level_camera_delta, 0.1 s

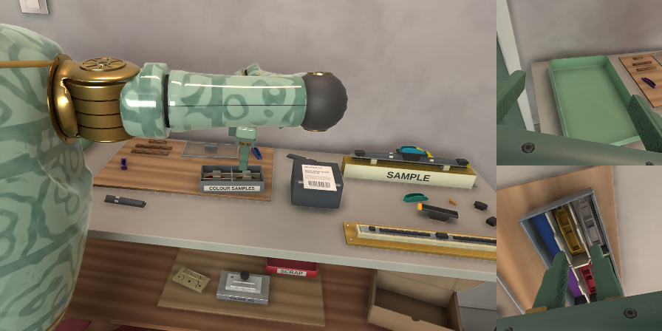R 9 444 810, -5 100 0, -7 0 -100, 25. L -791 188 739, 42 41 81, 87 6 -49, 110. Base. Camera 522, 2 49 87, 100 -4 0

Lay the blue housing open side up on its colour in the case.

R506493548499531495503 L500500501 B500500500
